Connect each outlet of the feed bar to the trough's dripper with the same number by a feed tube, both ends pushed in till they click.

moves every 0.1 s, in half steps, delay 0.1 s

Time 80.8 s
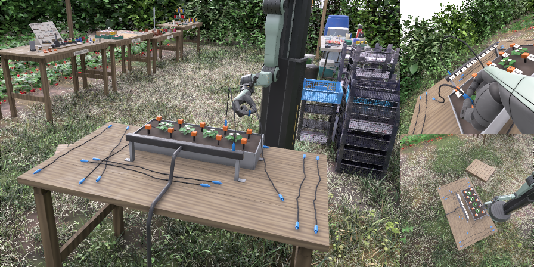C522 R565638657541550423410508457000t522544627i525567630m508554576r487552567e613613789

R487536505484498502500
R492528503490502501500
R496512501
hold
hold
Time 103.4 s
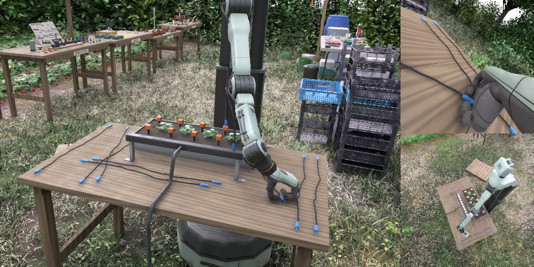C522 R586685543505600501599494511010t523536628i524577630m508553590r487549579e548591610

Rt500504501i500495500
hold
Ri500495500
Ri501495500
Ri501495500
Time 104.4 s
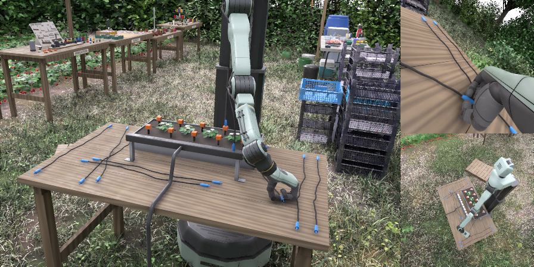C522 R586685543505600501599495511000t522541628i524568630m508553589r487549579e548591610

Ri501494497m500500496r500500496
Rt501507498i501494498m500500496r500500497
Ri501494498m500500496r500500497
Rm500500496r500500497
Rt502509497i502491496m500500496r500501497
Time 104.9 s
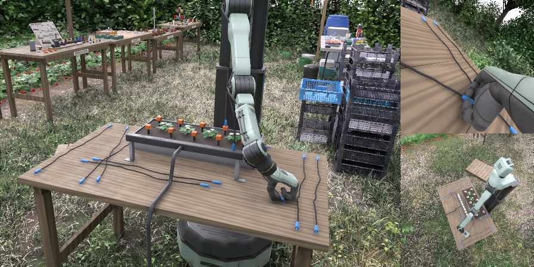C522 R586685543505600501599495511000t522542628i525567630m508553582r487549574e548591610

R500494500t502516492i503485491r500501497
R500488500t503522487i504479486m500501497r500501497
R500480500t503522487
R501474502t504523487i504478485m500501498r500501498
R500460506
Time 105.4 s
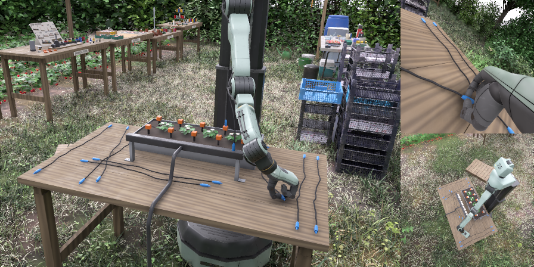C522 R586682543505600501599495511000t522543627i525566630m508554577r487550569e548593612

R500444513r500501499
R500438517
R493436524499500498500
R488432527
R482430534497502497500
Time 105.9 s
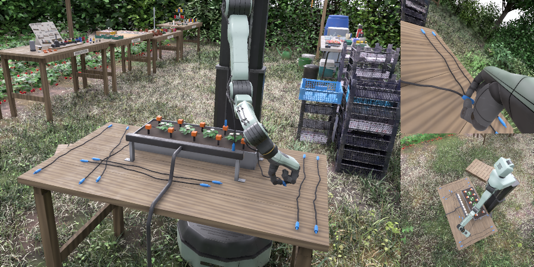C522 R586667547506600500599494511000t522544628i525566631m508554576r487551568e547600623

R475428538497504497500
R469428545499504496500
R467426545498502494500
R466428548496502495500
R467428550496504495500
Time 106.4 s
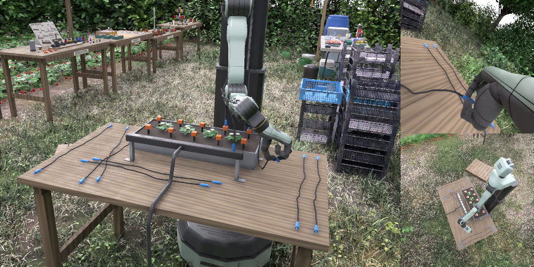C522 R580649556509600496599492509000t522544628i525566631m508554576r487551568e544607637

R465430552492510490500
R464432555488514485500
R464434559485516482500
R464436559484518480500
R462440560484520478500
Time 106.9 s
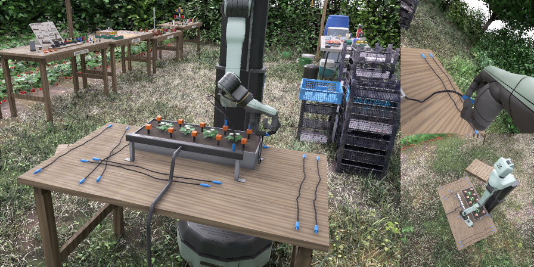C522 R571629570518597485598482501000t522544628i525566631m508554576r487551568e541612654

R457448558484518480500
R451462553486520486500
R443480548491524493500
R432496543497526499500
R423510540501528502500
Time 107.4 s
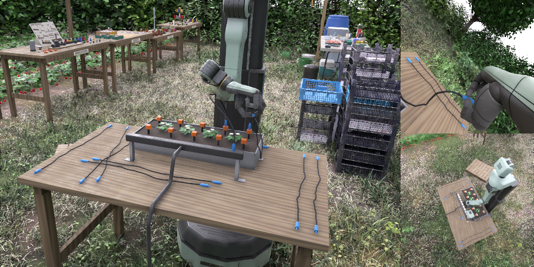C522 R557614587528589465592465485000t522544628i525566631m508554576r487551568e544614675

R418520537501530504500
R415526536500530506500
R437520526502522506500t505522488i505477484
R474510511
R494504500501502504500t504523487
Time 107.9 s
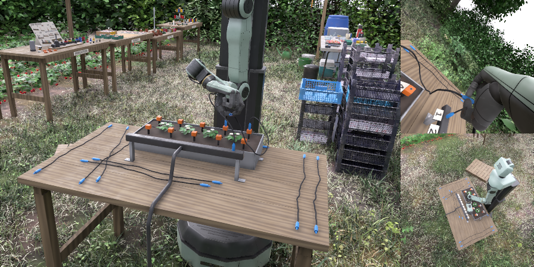C522 R537618596516590459586467462000t522544628i525566631m508554576r487551568e552613683

hold
R500500500
hold
hold
R497476492
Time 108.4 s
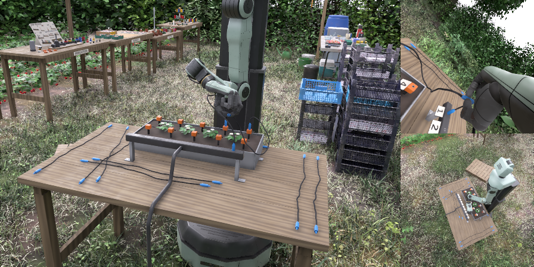C522 R536619597515590459586468461000t522544628i525566631m508554576r487551568e552613683

R495454485
R494448483
R491448482498500501500
R487454475492500507500
R482470468485500512500
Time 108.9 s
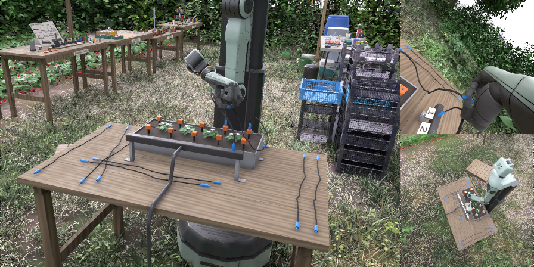C522 R534608593514590459587469461000t522544628i525566631m508554576r487551568e545614676

R475510458489502510500
R469548449498504505500
R478558450506502498500
R493550456510500492500
R503538465509498490500
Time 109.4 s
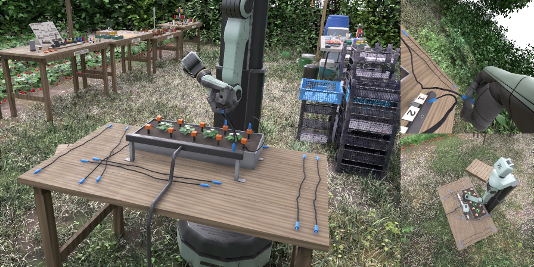C522 R528612581508589455588472461000t522544628i525566631m508554576r487551568e541614670

R506528475506498492500
R504514486502500495500
R501504497501500497500
hold
hold
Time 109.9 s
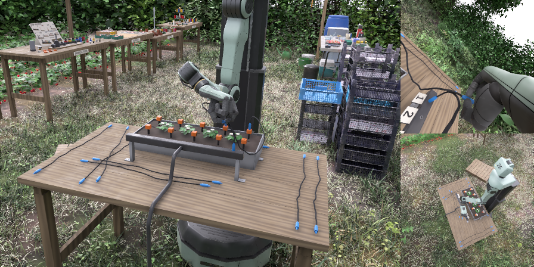C522 R529619575515590459586468461000t522544628i525566631m508554576r487551568e538613667

hold
R502500499 B498500495
B495500487
B491500478
R499500503 B488500469
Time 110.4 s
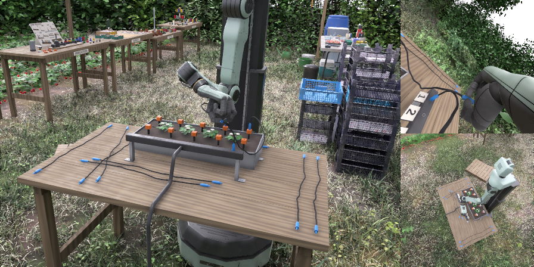C522 R527619576514590459586468459000t522544628i525566631m508554576r487551568e538614668

B485501461
R499498503 B482501455
B479501450
B477501445
R501500502 B476501441
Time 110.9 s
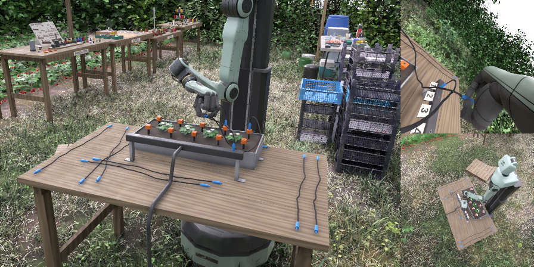C522 R512619590507590458578468446000t522544628i525566631m508554576r487551568e538614679

B475501438
B475502436
B474502435
B475502439
R500498500 B476501443
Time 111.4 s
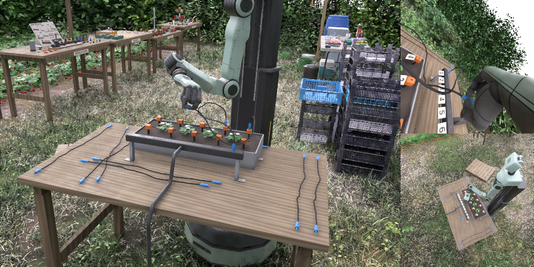C522 R492619618496590457561468427000t522544628i525566631m508554576r487551568e540614695

B478501446
B480501449
B482501455
B485501462
B488501470
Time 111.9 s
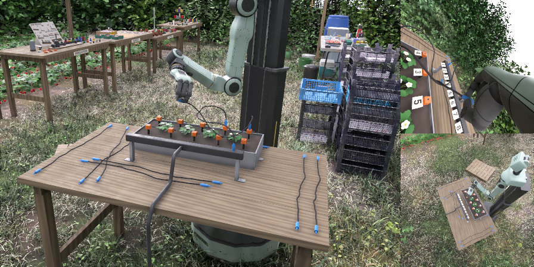C522 R483619641488590459546468417000t522544628i525566631m508554576r487551568e545613708

R501502497 B491501479
B495500488
R501500497
hold
hold
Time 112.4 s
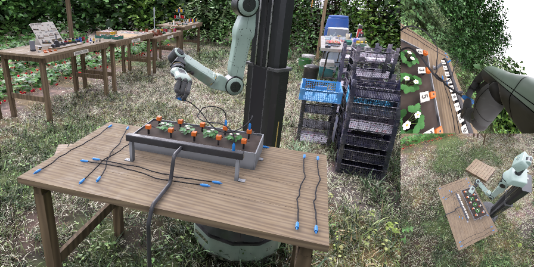C522 R482619648485590459541468415000t522544628i525566631m508554576r487551568e548614712

hold
hold
R509506482502494499500
R518516462502488499500
R523522445503482497500
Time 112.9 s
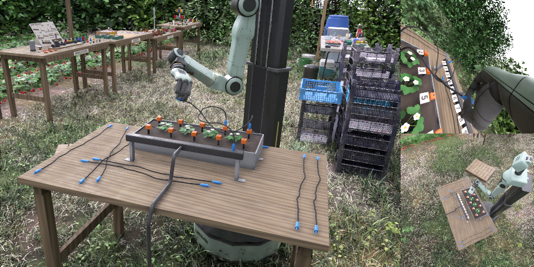C522 R483619646486590460543469415000t522544628i525566631m508554576r487551568e548613712

R531526436507476495500
R535528426509472497500
R540528416512472498500
R545528410514472497500
R547528409516472497500
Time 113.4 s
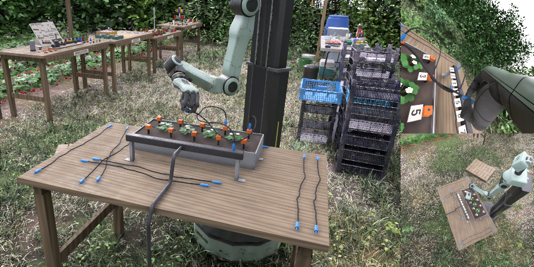C522 R493628625498594467562475426000t522544628i525566631m508554576r487551568e541612705

R547530409516472498500
R544530408515474501500
R543532411515474501500
R542534413515472501500
R536536422515474501500
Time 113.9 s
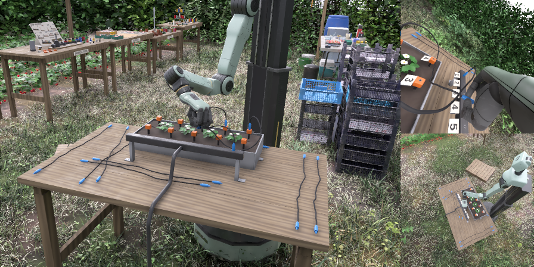C522 R507637601506599484580486441000t522544628i525566631m508554576r487551568e532607688

R530536430513476502500
R522532441510478503500
R512528451508480504500
R506526462505484502500
R501520472503490501500
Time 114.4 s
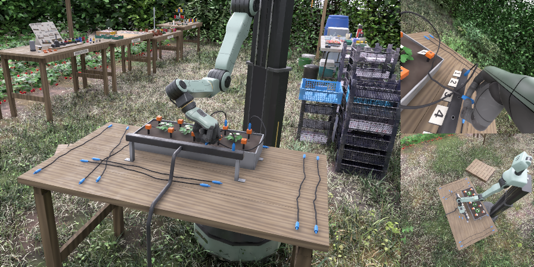C522 R513647584506600497591494459000t522544628i525566631m508554576r487551568e526597667

R501510485501496502500
R501502496
R498500501500500500500
hold
hold
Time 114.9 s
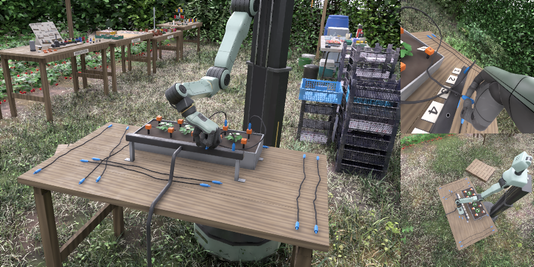C522 R513649582505600499593495462000t522544628i525566631m508554576r487551568e525594662

hold
R500508500t504521488i505478486m500500499r500501499
R500514500t503518491i504482489
R498512501t502514493i503485491
R497508499t502512494i503487492
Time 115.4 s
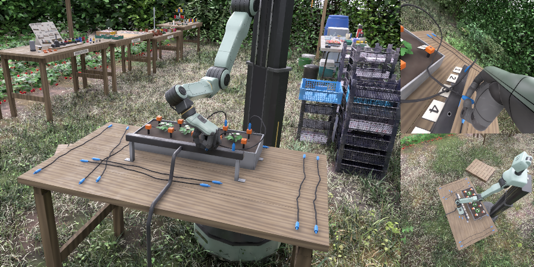C522 R513651581505600499592495462000t522543628i525566631m508554575r487552567e525593662

R499508498t502511495i502488493
R500510500t502510496i502489494
R500510500t502509496i502490494
R500512500i502490495
R501514502t502509497i502491495
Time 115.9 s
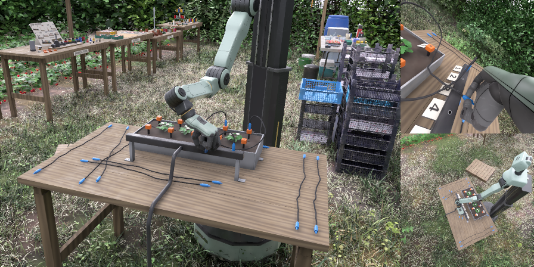C522 R513652581505600499592495462000t522543628i525566631m508554575r487552567e524593661

R501514504t502509497
R501512504498500501500t502508497
hold
hold
Ri501491496
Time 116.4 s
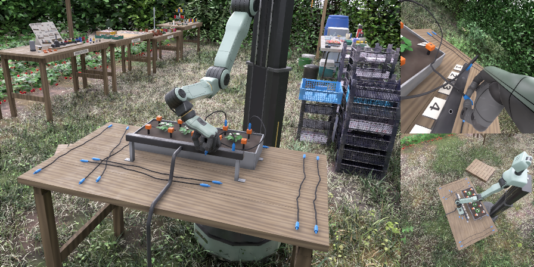C522 R513654581505600498592495462000t521542628i525567631m508554575r487552567e525593662

hold
hold
R501510504t502511496i502489494m500500501r500499501
R501512504t504518492i504483490m500499502r500499502
R501516502t504524487i505477484
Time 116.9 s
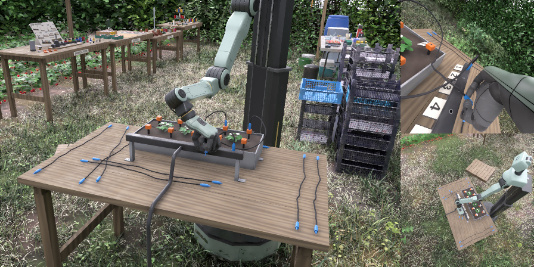C522 R513654581505600498592495462000t521542628i525567631m508554576r487552567e525593662

R501516502t505524487
R501516504m500501499r500500499
R501516502i505476484
hold
R500510500
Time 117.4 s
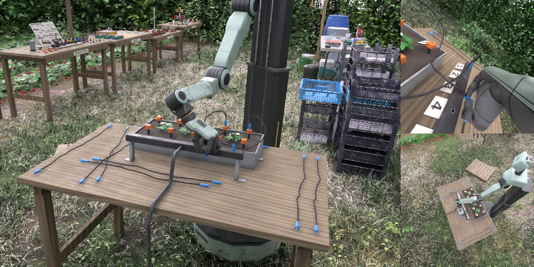C522 R513656581505600498592495462000t520544627i525567631m508554576r487551568e525593661

R498498494
R496484489
R496466489
R497452492502500499500
R499456496509510495500
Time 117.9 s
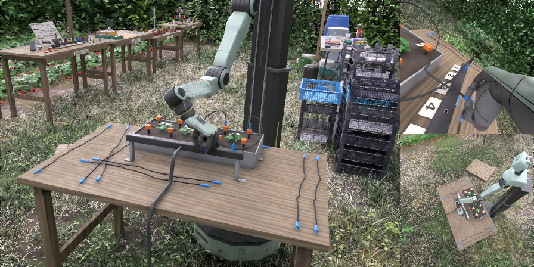C522 R512650579505600498592495462000t519544627i525566631m508554576r487551568e524592660

R499468498516520490500
R497474499523528486500
R497474499529532481500
R498472501530534477500
R498468501527536474500
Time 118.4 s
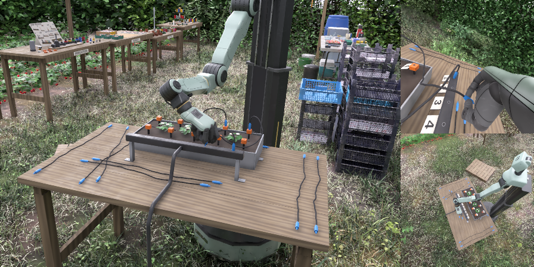C522 R512641579519597516580494441000t519544627i525566631m508554576r487551568e521588657

R504470505525536470500
R507474508527536467500
R514486514527534467500t508523487i505477483
R517500517524534466500
R517514517523532464500
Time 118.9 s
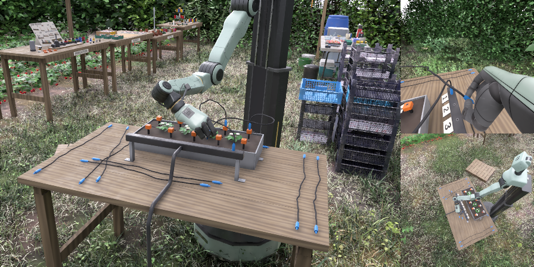C522 R516634582553580527553493415000t520544627i525566631m508554576r487551568e516587658

R511524513523532462500
R506530506521530463500
R502530506520528466500
R501528504518522472500
R501524502514516480500
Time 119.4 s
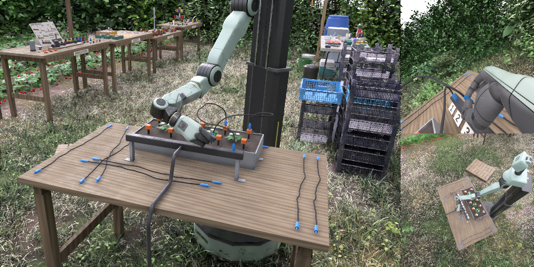C522 R519639584582553522527498404000t520543627i525566631m508554576r487551568e515590664

R500512500509510488500
hold
R500500500
R500500500499500503500
hold
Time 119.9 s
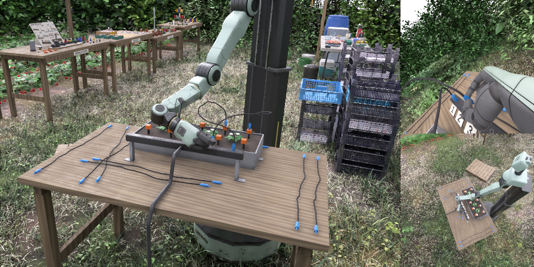C522 R520642585588543518519503402000t520543627i525566631m508554576r487551568e513589664

hold
hold
hold
hold
hold
R520498503503494501500
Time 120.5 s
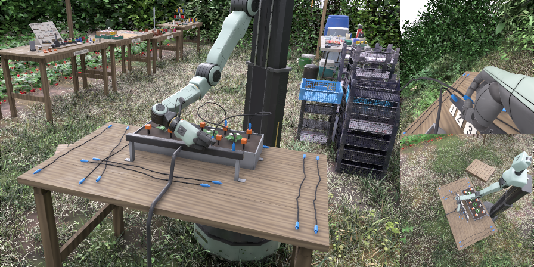C522 R520642584588544518519502402000t520543627i525566631m508554576r487551568e514590664

R541498507507488502500
R548504509507486502500
R545512507506488500500
R527512505
R507510502t508523488
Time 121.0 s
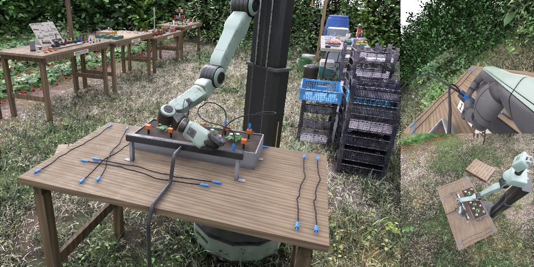C522 R530643587585544529529508405000t520543627i525566631m508554576r487551568e518592663

R498504501500500500500
hold
hold
hold
hold
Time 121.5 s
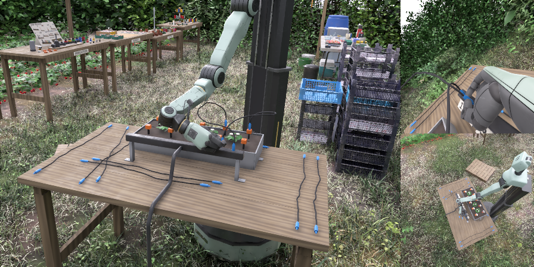C522 R530644587585544529529508405000t521543628i525566631m508554576r487551568e519592663

hold
hold
hold
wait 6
R502502499
R501504497
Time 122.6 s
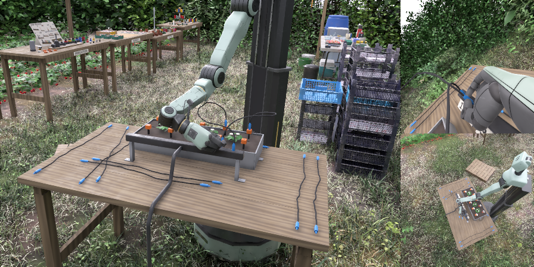C522 R530644587585544529529508405000t521543628i525566631m508554576r487551568e519592663

R501506497
R500508500
R501510502
R501510502
hold
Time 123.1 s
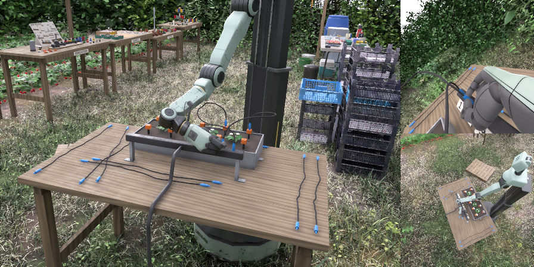C522 R530646586585543529529508405000t521543628i525566631m508554576r487551568e518591662

R499506503
hold
hold
hold
R498506501
R496506499
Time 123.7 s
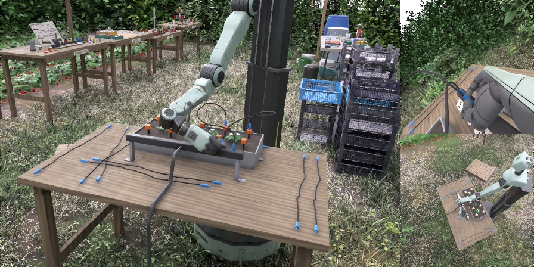C522 R530646586585544529529507405000t522543628i525566631m508554576r487551568e518590662

R495506498
R495506498
R495504498
hold
hold
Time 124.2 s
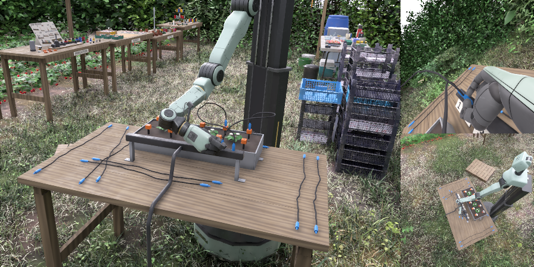C522 R530646586585544529529508405000t523543628i525566632m508554576r487551568e517589660

hold
hold
R494508500t506524487i505476482
R494510502
R494512502
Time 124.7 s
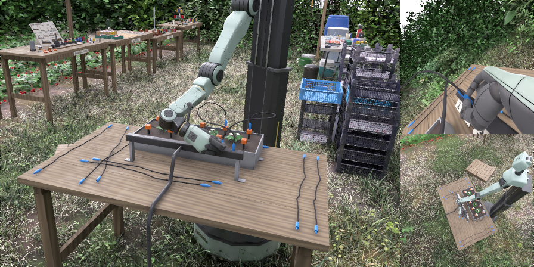C522 R530647586585543529529508405000t523543628i525566632m508554576r487551568e517588660

R494514502t506525486i506475481
R495514504
R495512504t502525485i505475482
hold
hold
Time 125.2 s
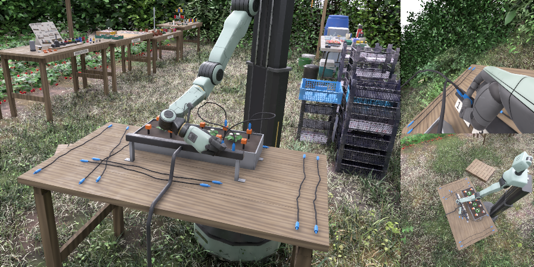C522 R530647586585544529529507405000t524543628i525566631m508554576r487551568e516588659

hold
hold
hold
R495514504
R493518505
R493520505
